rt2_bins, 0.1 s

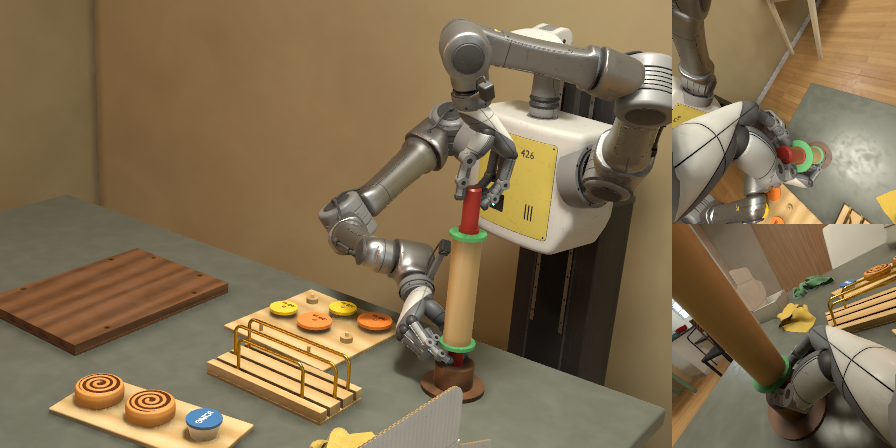R 621 338 63, -13 87 -47, 99 14 -3, 14, tips 15 28 134, 17 66 136, 7 49 68, -11 47 60. L 613 342 348, 33 -8 -94, 91 -22 34, 27, tips 15 -28 134, 26 -71 136, 6 -71 135, -11 -63 131. Base. Camera 1722 1374 822, -59 -73 -34, -79 61 5

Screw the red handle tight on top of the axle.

0 128 128 128 128 128 128 255 128 127 128 128 128 128 128 128 128 128 128 128 128 127 128 128 127 162 183 128 130 128 128 126 128 128 127 128 128 127 128 128 128 128
